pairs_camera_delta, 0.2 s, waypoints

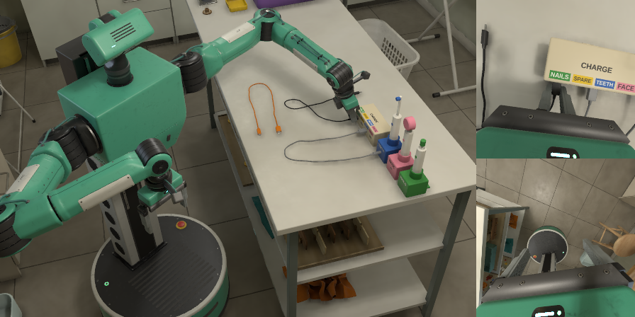R -188 148 1471, 6 73 68, -69 52 -50, 110. L 415 -152 2043, 35 62 70, 25 66 -71, 17. Base. Camera 1345, -6 -73 -68

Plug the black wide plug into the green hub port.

R: position x=+0 y=+0 z=+0 rotation rx=+0.0 ry=+0.1 rz=-0.1 | L: position x=-1 y=+0 z=+0 rotation rx=+0.0 ry=-0.1 rz=+0.1 grip=+11 | base forward=+0 left=+0 turn_left=+0.0
